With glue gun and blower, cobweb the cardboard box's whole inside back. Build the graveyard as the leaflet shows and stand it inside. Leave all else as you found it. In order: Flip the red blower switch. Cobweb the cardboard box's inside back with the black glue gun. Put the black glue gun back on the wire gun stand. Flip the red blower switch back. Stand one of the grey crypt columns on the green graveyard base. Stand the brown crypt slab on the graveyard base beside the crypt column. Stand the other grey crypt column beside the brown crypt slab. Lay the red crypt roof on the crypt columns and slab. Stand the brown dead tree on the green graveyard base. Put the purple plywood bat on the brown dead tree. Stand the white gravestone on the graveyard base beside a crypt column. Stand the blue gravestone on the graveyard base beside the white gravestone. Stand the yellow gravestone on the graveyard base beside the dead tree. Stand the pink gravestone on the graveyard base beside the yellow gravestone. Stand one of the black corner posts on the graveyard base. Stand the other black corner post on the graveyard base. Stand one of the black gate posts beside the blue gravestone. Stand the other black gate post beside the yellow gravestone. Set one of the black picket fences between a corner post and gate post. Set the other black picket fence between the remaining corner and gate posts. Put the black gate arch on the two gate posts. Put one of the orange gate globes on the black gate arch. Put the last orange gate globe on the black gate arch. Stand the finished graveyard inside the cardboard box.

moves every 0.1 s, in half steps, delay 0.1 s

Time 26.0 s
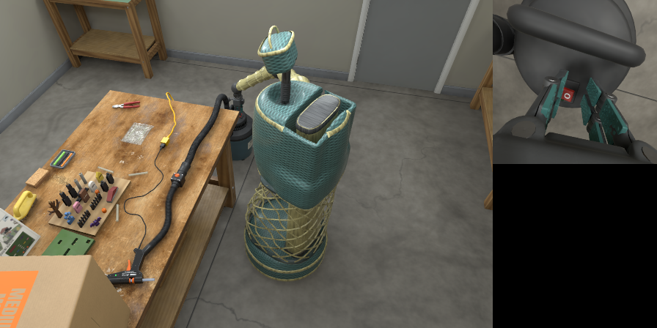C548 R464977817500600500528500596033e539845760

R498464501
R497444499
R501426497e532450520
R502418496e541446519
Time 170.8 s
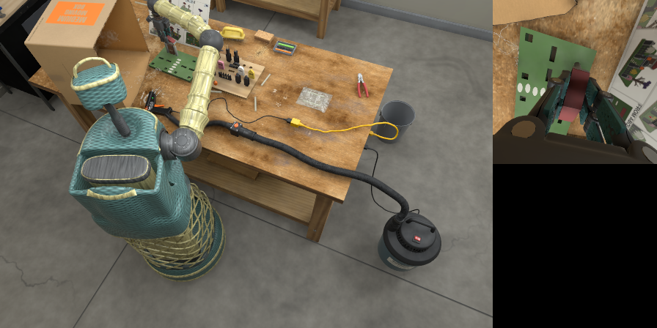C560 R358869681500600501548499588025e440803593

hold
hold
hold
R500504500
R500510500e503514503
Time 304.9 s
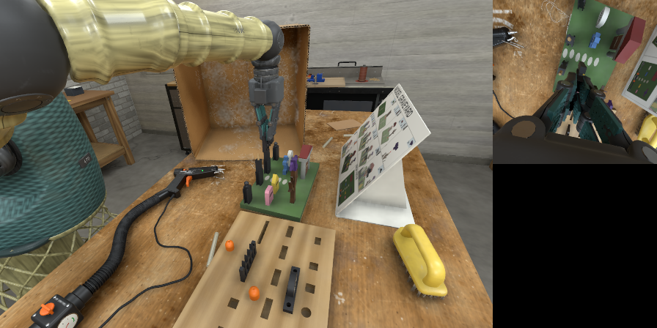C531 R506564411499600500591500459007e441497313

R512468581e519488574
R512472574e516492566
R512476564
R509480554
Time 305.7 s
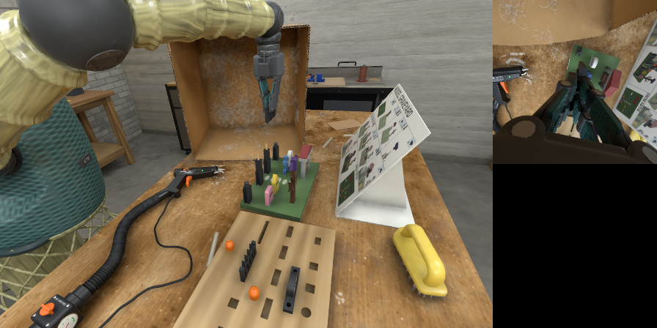C531 R510557436501600500591499459007e446495335

R501550504e512526496
R500554500e511524494
R499556498e510524493
R500556500
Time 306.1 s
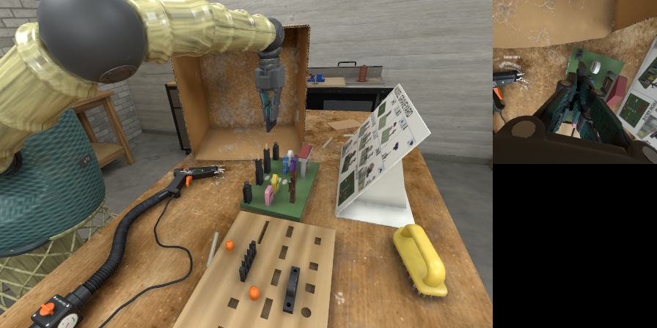C531 R510568437501600500591499459007e448500334

R500552500
R500544500
R498530501
R498516501
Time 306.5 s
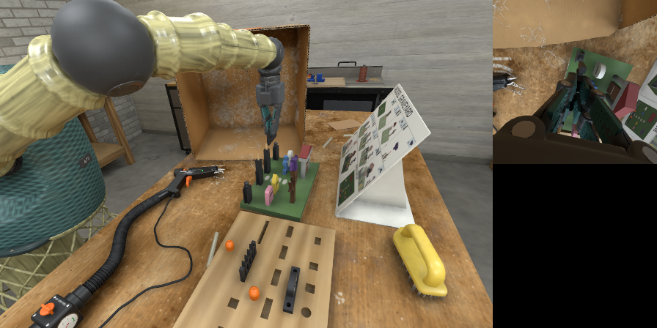C531 R511578437500600500591499459007e450504334

R500508500
hold
hold
hold
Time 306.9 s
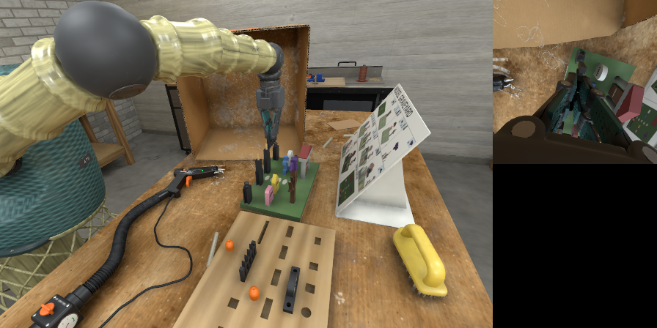C531 R511580437501600500591499459007e450504334

R497502500
R498508497e504510495
R498514497
R498520494501500502500
R496520495
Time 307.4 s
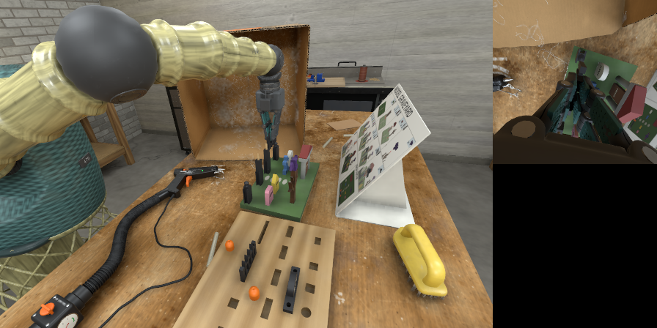C531 R510582436500600500591500459007e451506333

R498516497
R499512498
R499508498
hold
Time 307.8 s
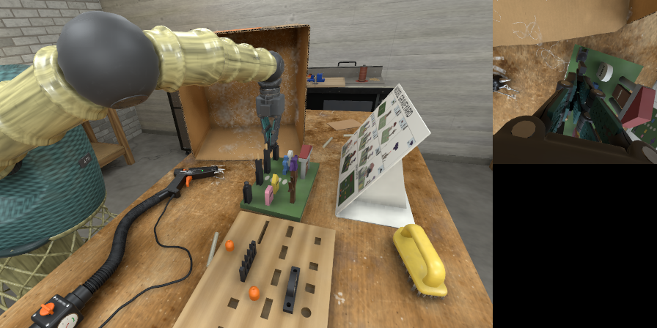C531 R510585436500600500591500459007e451507332

hold
hold
R501500502
R501502502
R501506502
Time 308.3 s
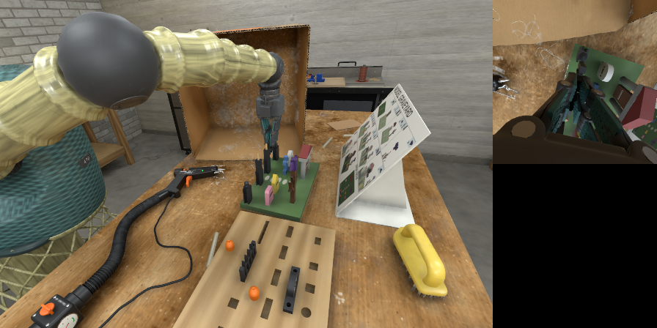C531 R510586435500600500591500459007e451507332

R498508501
R498510501
R500510500
R500510500
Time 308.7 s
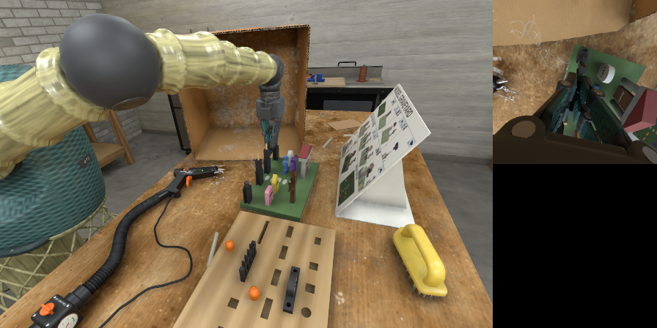C531 R510588436500600500591500459007e451508333

R500512500
R498512501e504512499
R498512501
R500512500
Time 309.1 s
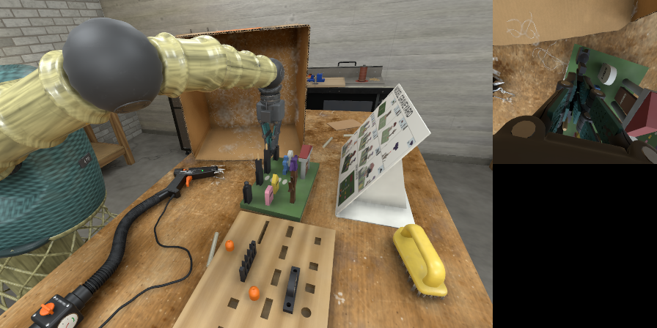C531 R510590436500600500591500459007e452509333

R500510500
R498510501
R498510501
R500510500
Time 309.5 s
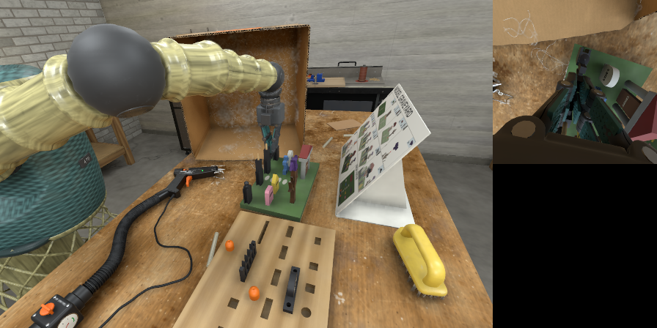C531 R510593436500600500591500459007e452510333

R500510500
R500512500
R500512500
R500512500
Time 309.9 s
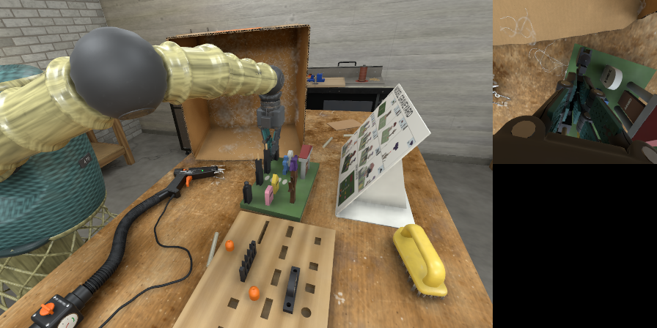C531 R510595436500600500591500459007e452511333

R498510501
R498510501
R500510500
R500512500e503512498
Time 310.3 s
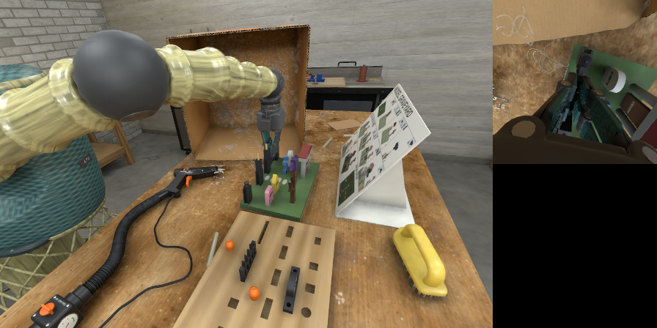C531 R510598436500600500591500459007e453512333

R500512500
R500512500
R498508501
R498506501
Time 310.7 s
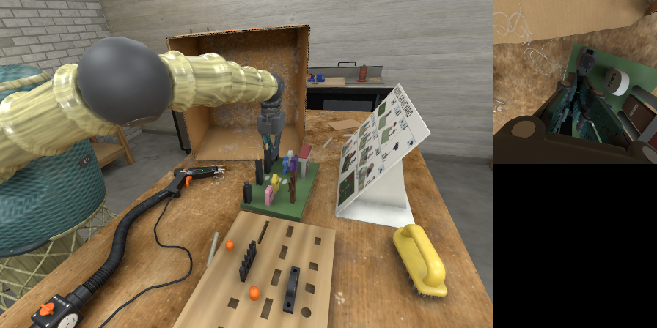C531 R510600435500600500591500459007e453514333

hold
hold
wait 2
R500500500500502500517
hold
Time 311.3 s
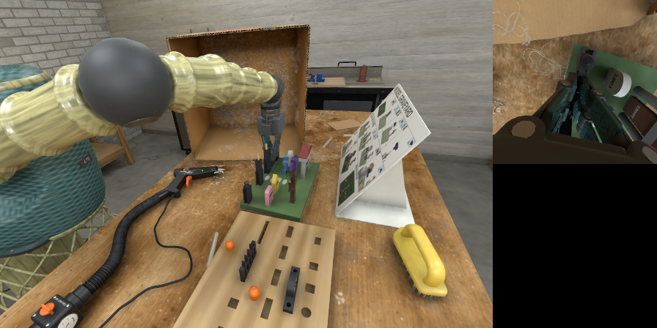C531 R510601436500600500591500459007e453514333

hold
hold
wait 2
R498494501
R498484501
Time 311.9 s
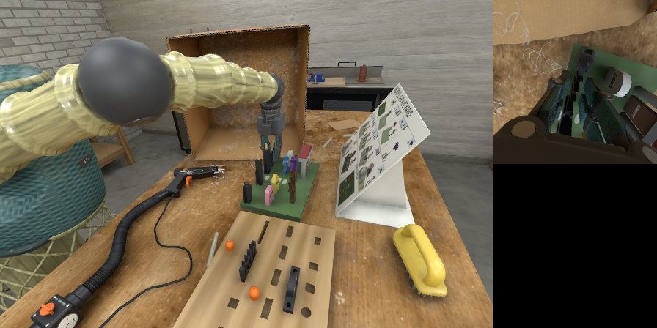C531 R510601435500600500591500458024e453514333

R500468500
R500450500e493480498
R500434500e490474497
R500420500e488466497
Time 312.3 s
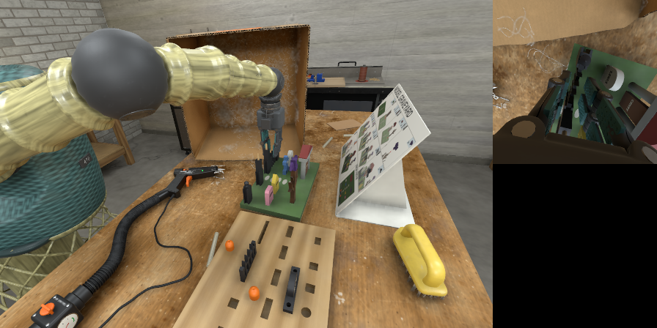C531 R510594436500600500591500458024e452511333

R499414498e486462498
R498418494e485464494
R494436479e484472482
R491456459500498500500e482480461
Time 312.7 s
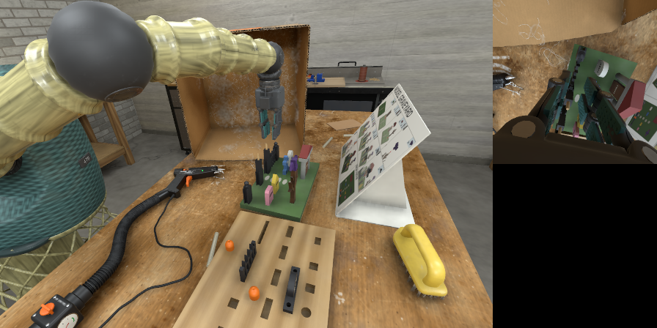C531 R510577435500600500591500458024e449503332

R486478435e481490439
R483498415500498500500e477496421
R478514403e472502411
R476518400498498501500e468504409
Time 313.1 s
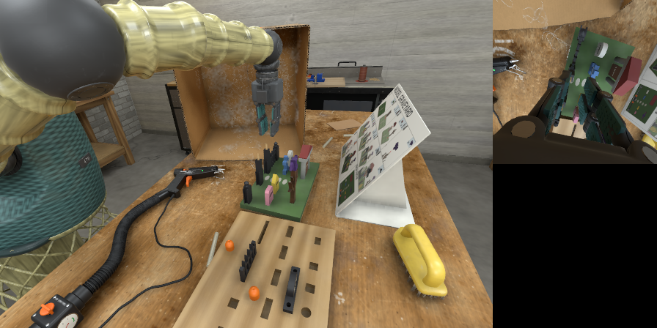C531 R507572419501600500591500459024e443501314

R475520398498498501500e466510410
R476520397498498501500e463512410
R476520397e462518411
R478518399500498500500
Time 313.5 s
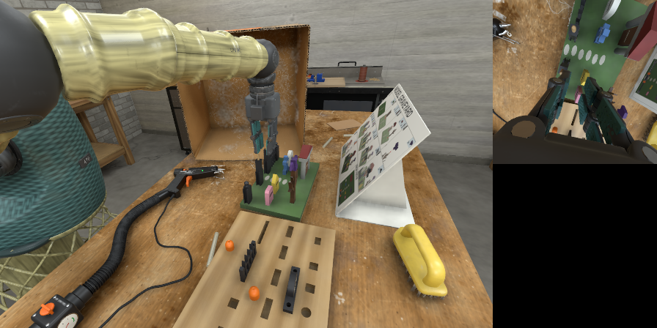C531 R501577397500600500592500461024e435503294

R478518399500496500503
R476518397e451518419
R476518400498498501500e450524422
R476520400e450528425
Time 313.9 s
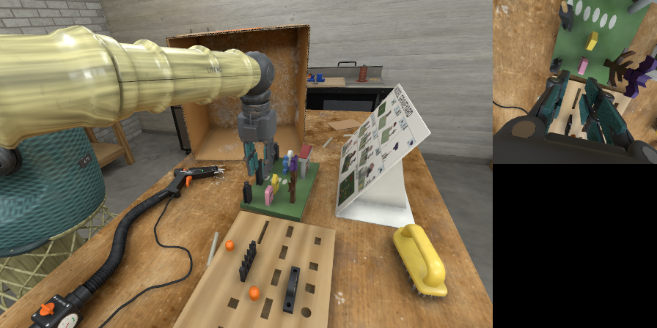C531 R497580377501600500593499462027e427506280

R477520401498498501500e447526427
R477518404e446526433
R479516410
R481514416
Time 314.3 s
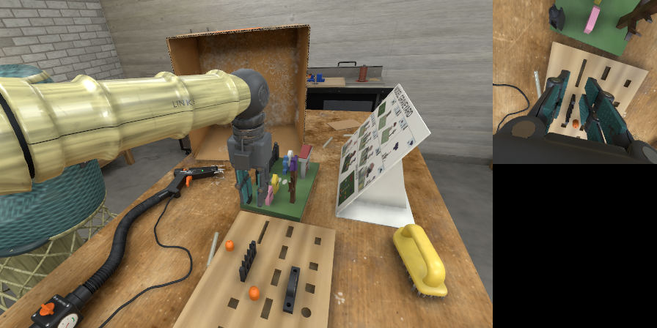C531 R492584356500600500593500463027e416512264

R484512427
R485512438498498501500e461522462
R488512451e470522470
R491514462
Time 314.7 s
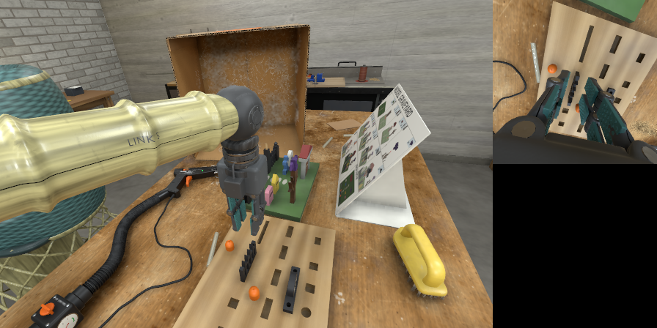C531 R489587339500600500593500464027e405516254

R494518472
R495522484
R497522492
R499518498
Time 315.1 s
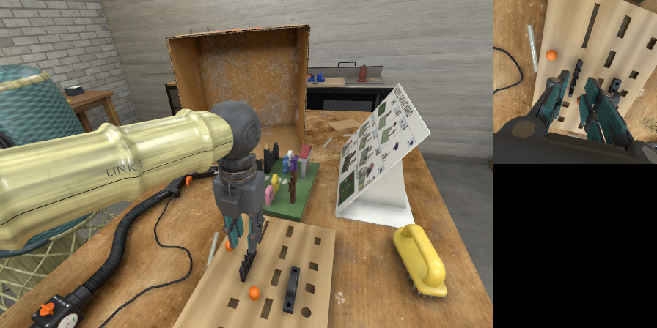C531 R487591333500600500593500464027e401519250

R500512500
hold
hold
R500498503
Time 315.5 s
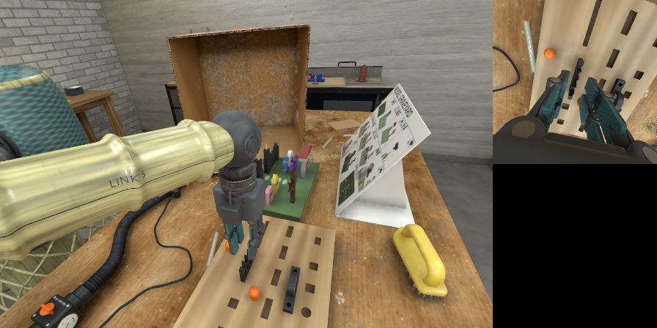C531 R487594332500600500593500464027e401520250

hold
R500502503
R500508503
R501516502
R501526502
R500532500502502499500e503516498
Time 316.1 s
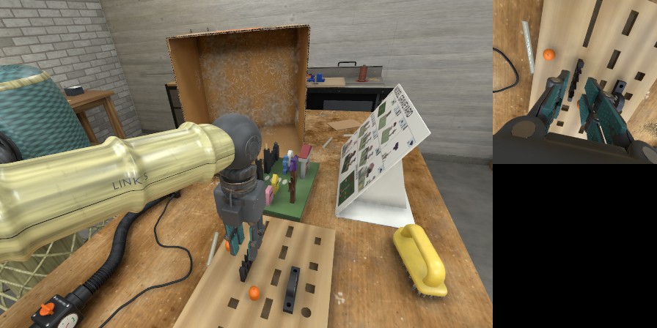C531 R488597332500600500593500464027e402521250

R498534501e502518496
R498530501e504514499
R498520501
R501512502
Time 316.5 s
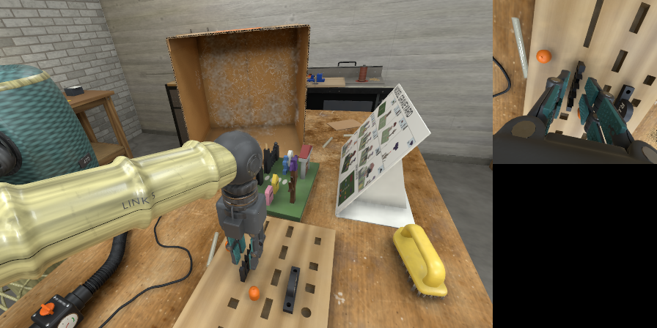C531 R488604332500600500593500463027e403524249

hold
hold
R498498501500500500473
hold
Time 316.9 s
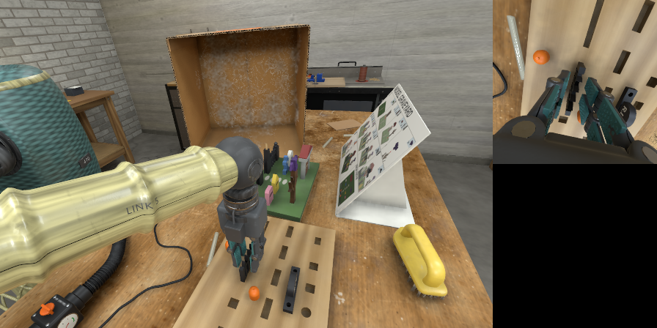C531 R488605332500600500593500463027e403524250

hold
hold
hold
hold
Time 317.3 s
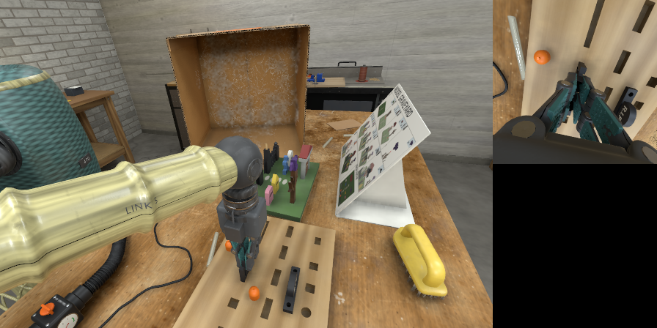C531 R488605332500600500593500463007e403524250

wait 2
R500490500
R498478501
R500458503
R501442504
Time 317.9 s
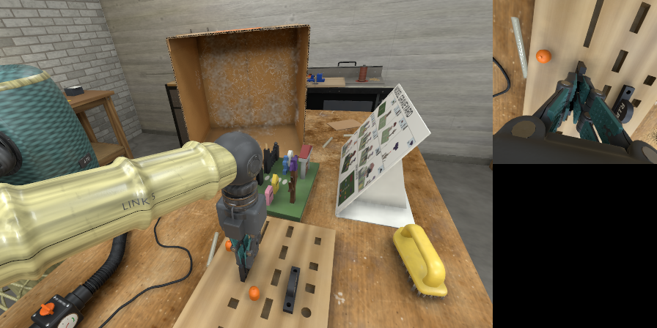C531 R488600332501600501593500463007e402522249

R501434517e505482509
R503434533
R504446555
R507454578500502500500
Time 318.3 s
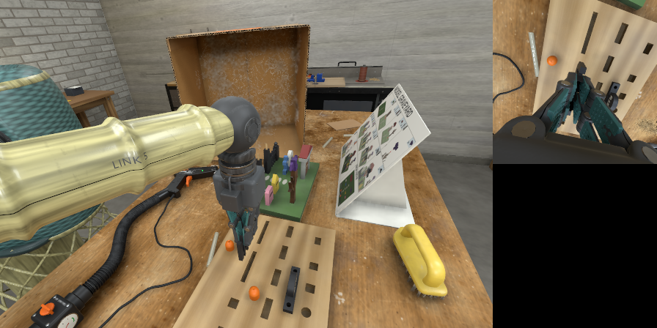C531 R488588337501600500593500463007e403519251

R506464596e551464554
R508468605500504500500e556468560
R508472605e556468566
R508472605e552468568
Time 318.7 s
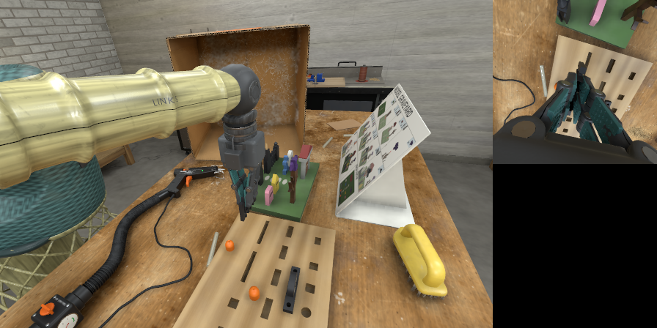C531 R489581358500600500592500461007e413511262

R506470606502502499500e552470571
R509470607502504499500e549468573
R508474602e546472573
R506478596501502502500e542478571
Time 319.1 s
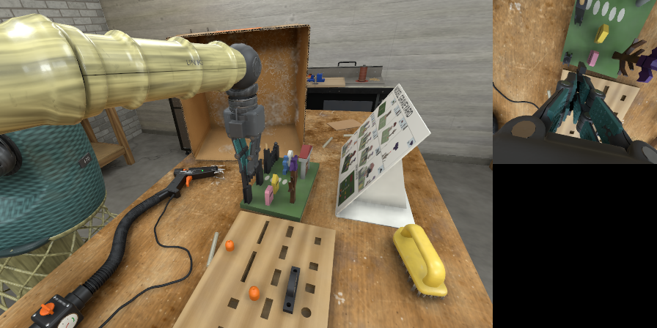C531 R491574383501600500591499460007e427502282

R504492578e534488557
R505510556502502499500e525498539
R503524530
R500532513
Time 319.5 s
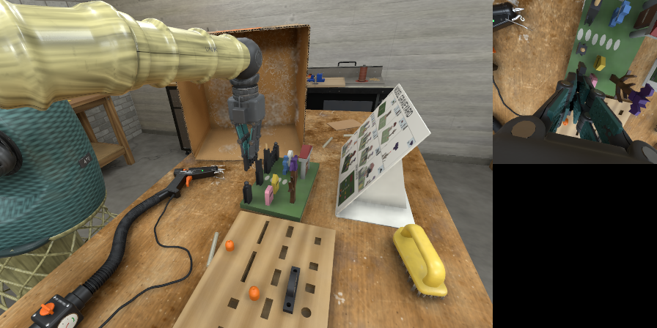C531 R492575396500600500591500458007e433501292

R498528504
R498518501
R500508500
hold
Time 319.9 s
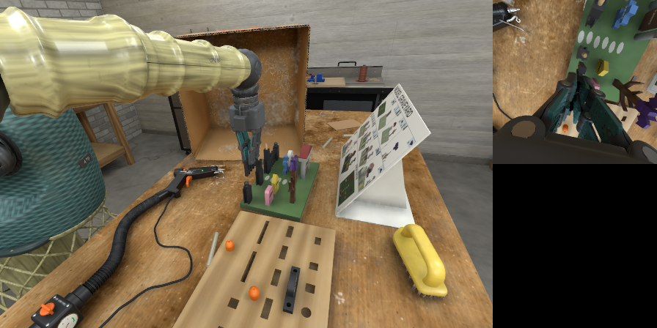C531 R492580396500600501591500459007e434502292

hold
hold
R501504502
R500508503
R501516504
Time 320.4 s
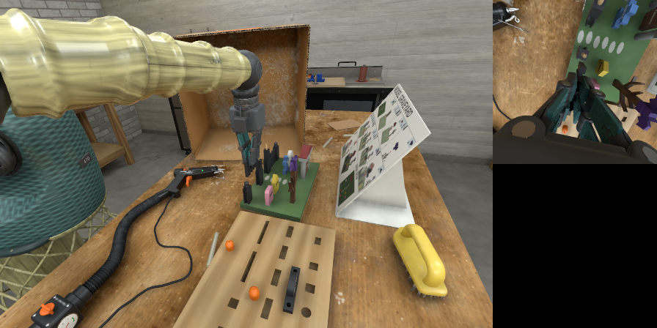C531 R492580396500600501591500458007e434502292

R501520504e508512504
R501520504e508514504
R501518504e507510502
R501512504
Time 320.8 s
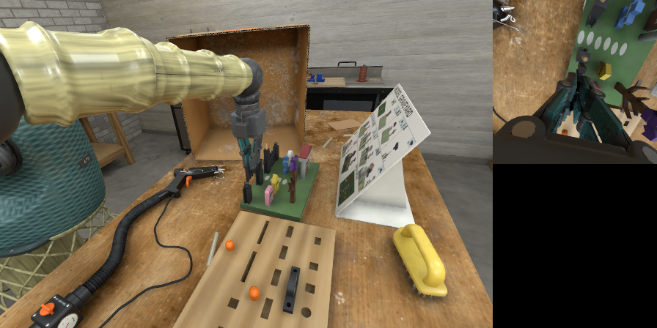C531 R492585397500600501591500458007e435504293

R500508503
hold
R500500500
hold
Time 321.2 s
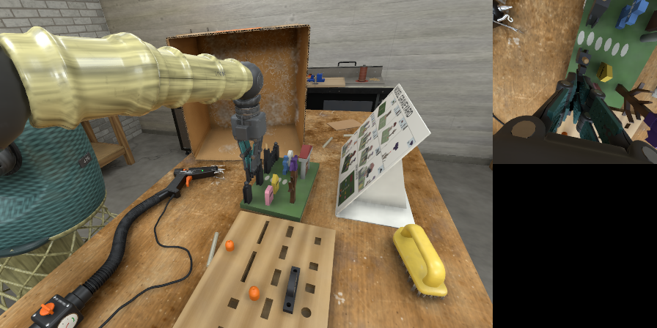C531 R493586397500600501591500458007e436505293

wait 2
R500502500
R500506500
R498508501
R498510501
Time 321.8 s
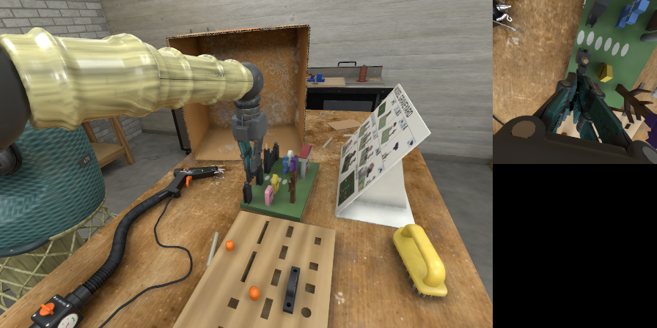C531 R493587397500600501591500458007e436505293

R500510500
R500512500
R500512500
R498510501
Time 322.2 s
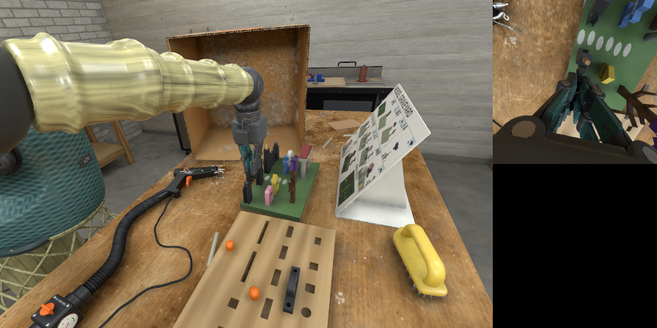C531 R493590397500600501591500458007e436506293

R498510501
R500510500
R500512500
R501510502e504510502
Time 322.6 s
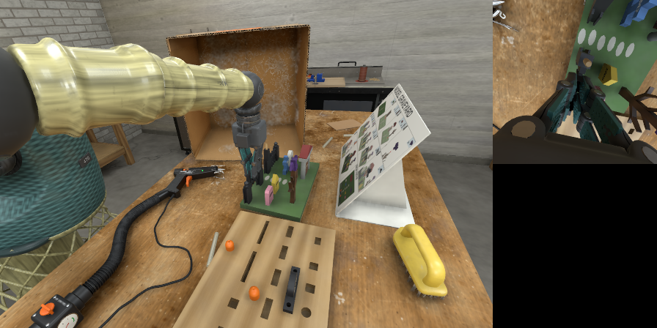C531 R493592397500600501591500458007e437507294

R500510503e504510502
R498510501e504508502
R500512500
R500512500
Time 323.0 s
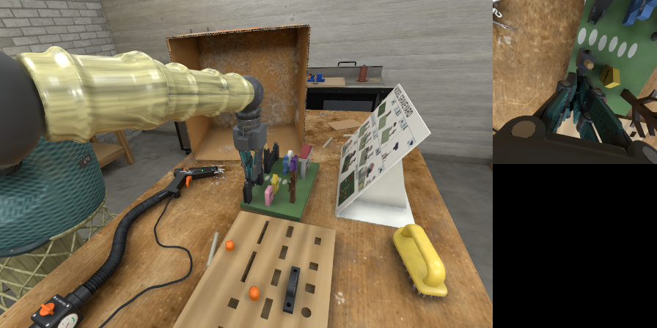C531 R493594397501600501591500459007e437508294

R498512501
R498510501
R498510501
R500510500
